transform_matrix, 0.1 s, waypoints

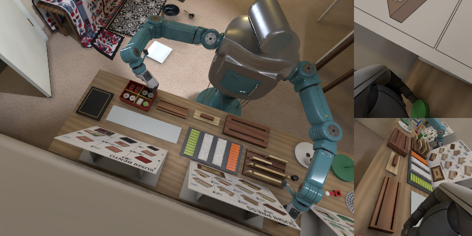R 448 -423 138, 0 0 -100, 35 94 0, 0, tips 15 39 124, 17 51 125, 7 43 71. L 749 407 15, 4 24 -97, -99 15 0, 19, tips 15 -23 125, 15 -71 126, 6 -43 74. Base. Camera 876 -156 969, -37 -9 -92, -39 92 7
right matrix: -0.938 0.346 0.003 0.448 0.346 0.938 -0.002 -0.423 -0.003 -0.001 -1.000 0.138; gripper: 0.000; thumb: 0.015 0.039 0.124; index: 0.017 0.051 0.125; middle: 0.007 0.043 0.071
left matrix: -0.142 -0.989 0.036 0.749 -0.960 0.146 0.240 0.407 -0.242 -0.001 -0.970 0.015; gripper: 0.019; thumb: 0.015 -0.023 0.125; index: 0.015 -0.071 0.126; middle: 0.006 -0.043 0.074
base: 0.000 0.000 0.000

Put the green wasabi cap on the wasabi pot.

right matrix: -0.939 0.343 0.002 0.448 0.343 0.939 -0.003 -0.423 -0.003 -0.002 -1.000 0.137; thumb: 0.015 0.041 0.124; index: 0.017 0.049 0.124; middle: 0.007 0.043 0.072
left matrix: -0.141 -0.990 0.031 0.749 -0.960 0.144 0.238 0.408 -0.240 0.003 -0.971 0.014; gripper: 0.016; thumb: 0.016 -0.025 0.124; index: 0.016 -0.069 0.125; middle: 0.006 -0.043 0.072
